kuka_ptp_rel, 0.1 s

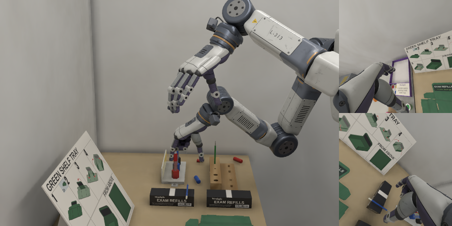R joints 6 20 5 122 0 -97 24, 477 -365 168, -5 -9 -99, 89 -46 0, 58, tips 15 -3 125, 15 96 126, 6 44 74, -10 40 66, -21 39 59. L joints 91 12 -66 83 53 -98 61, 626 -8 451, 0 0 -100, -100 0 0, 96, tips 15 12 123, 21 -106 124, 4 -106 125, -13 -107 122, -28 -104 102. Torso joints 851. Base. Camera 1090 915 718, -38 -88 -27, -92 40 0

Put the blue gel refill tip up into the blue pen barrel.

R: PTP_REL {A1 -3.11, A2 -1.02, A3 5.40, A4 -1.41, A5 6.94, A6 5.46, A7 -1.27}
R: GRIP(44.9)
R: SET_thumb({thumb_x 0.0, thumb_y 1.1, thumb_z -0.6})
R: SET_middle({middle_x 1.0, middle_y 0.0, middle_z 0.6})
R: SET_ring({ring_x -1.0, ring_y 0.0, ring_z 0.6})
L: PTP_REL {A1 -0.02, A2 0.00, A3 0.00, A4 -0.08, A5 0.00, A6 0.06, A7 -0.06}
